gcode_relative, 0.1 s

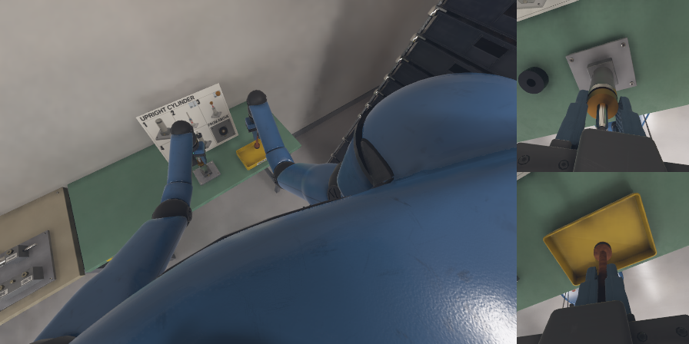R 569 -310 1021, 0 0 -100, -19 -98 0, 11. L 596 -10 997, 0 0 -100, -41 -91 0, 36. Base. Camera 85 -32 1750, 38 -22 -90, -51 -86 0

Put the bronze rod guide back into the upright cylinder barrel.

T1 G91 G1 X0.0 Y0.0 Z0.0 A0.0 B0.0 C0.0 S0.1
T2 G91 G1 X-0.2 Y0.1 Z-2.0 A0.0 B0.0 C0.0 S58.2
